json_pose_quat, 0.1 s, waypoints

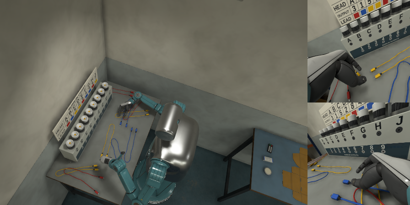R 475 -245 56, -13 82 -56, 99 16 0, 12, tips 15 28 124, 15 66 125, 6 43 74. L 416 186 136, 9 -31 -95, -99 -15 -5, 12, tips 15 -28 124, 15 -66 125, 6 -44 74. Base. Camera 130 631 1726, 6 -55 -83, -94 -31 14
{"right": {"position": [0.475, -0.245, 0.056], "rotation": [0.358, -0.572, -0.672, -0.305], "gripper": 0.012, "thumb": [0.015, 0.028, 0.124], "index": [0.015, 0.066, 0.125], "middle": [0.006, 0.043, 0.074]}, "left": {"position": [0.416, 0.186, 0.136], "rotation": [0.089, 0.744, -0.647, 0.140], "gripper": 0.012, "thumb": [0.015, -0.028, 0.124], "index": [0.015, -0.066, 0.125], "middle": [0.006, -0.044, 0.074]}, "base": [0.000, 0.000, 0.000]}

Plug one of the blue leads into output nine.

{"right": {"position": [0.470, -0.199, 0.026], "rotation": [0.357, -0.573, -0.672, -0.304], "gripper": 0.008, "thumb": [0.015, 0.031, 0.124], "index": [0.015, 0.062, 0.125], "middle": [0.006, 0.044, 0.075]}, "left": {"position": [0.416, 0.187, 0.135], "index": [0.015, -0.066, 0.126], "middle": [0.006, -0.043, 0.074]}, "base": [0.000, -0.001, 0.000]}
